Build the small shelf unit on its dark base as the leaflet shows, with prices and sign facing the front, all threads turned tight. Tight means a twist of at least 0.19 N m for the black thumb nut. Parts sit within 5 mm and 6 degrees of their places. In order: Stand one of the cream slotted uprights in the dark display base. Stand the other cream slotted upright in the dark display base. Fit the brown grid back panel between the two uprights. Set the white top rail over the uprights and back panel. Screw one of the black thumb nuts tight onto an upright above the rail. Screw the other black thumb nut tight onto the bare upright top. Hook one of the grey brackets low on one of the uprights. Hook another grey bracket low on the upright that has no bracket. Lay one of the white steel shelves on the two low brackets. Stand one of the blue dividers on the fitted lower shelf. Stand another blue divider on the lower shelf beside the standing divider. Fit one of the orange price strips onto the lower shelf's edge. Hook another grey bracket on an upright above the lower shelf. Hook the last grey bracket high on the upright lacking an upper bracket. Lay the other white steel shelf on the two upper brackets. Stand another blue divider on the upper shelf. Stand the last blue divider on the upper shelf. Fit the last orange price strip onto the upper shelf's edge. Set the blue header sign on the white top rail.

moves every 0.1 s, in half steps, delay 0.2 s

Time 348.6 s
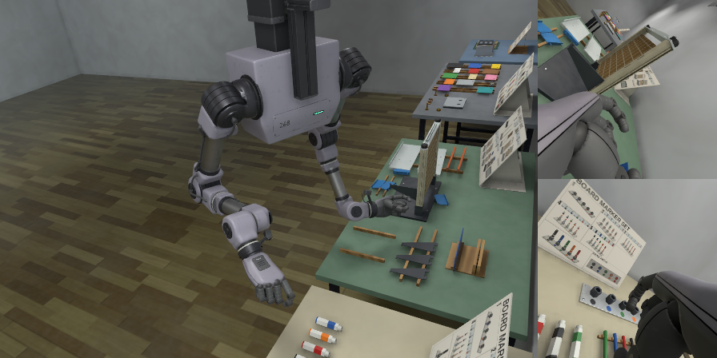C529 R484699441504596472559475423029t515516609i524577609m505544574r489540566l473537560e431667545 L613729581591499458458479412030t516484608i524423610m505457575r489460566l473462560e536664618

hold
hold
hold
hold
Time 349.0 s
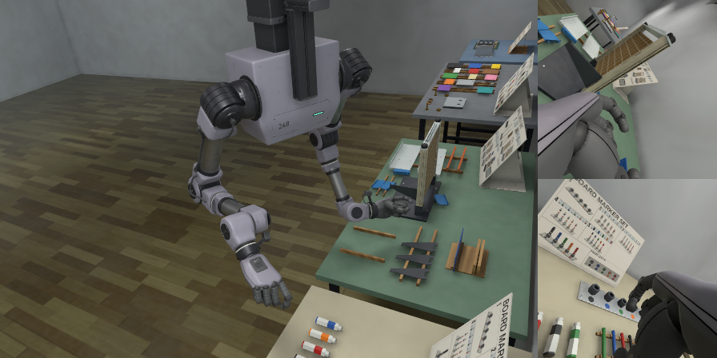C529 R483700441504596472558475423029t515516609i524577609m505544574r489540566l473537560e431667545 L613729581590499457458479412030t516484608i524423610m505457575r489460566l473462560e537664617

L500500502494498496500
L502498502488494493500
L504496504483492489500
L504496506477488484500
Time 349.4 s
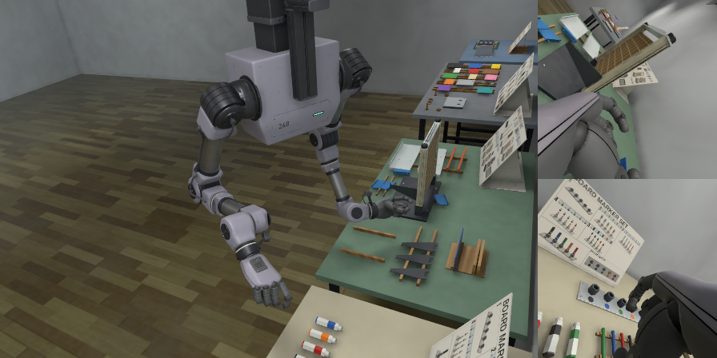C529 R483700441504596472558475423029t515516609i524577609m505544574r489540566l473537560e431667545 L613729581590498457458478412030t516484608i524423610m505457575r489460566l473462560e537664616

L504496506473488482500
L504496506471486480500
L506494506471486480500
L506494504469486480500
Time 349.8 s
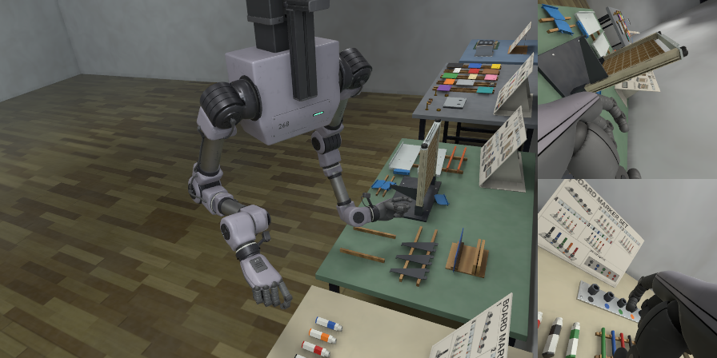C529 R483700441504596472558475423029t515516609i524577609m505544574r489540566l473537560e431667545 L614727582592482466462468413030t516484608i524423610m505457575r489460566l473462560e539666612

L504496504469488480500
L504496506469488480500
L506496504469488480500
L506496502469490478500
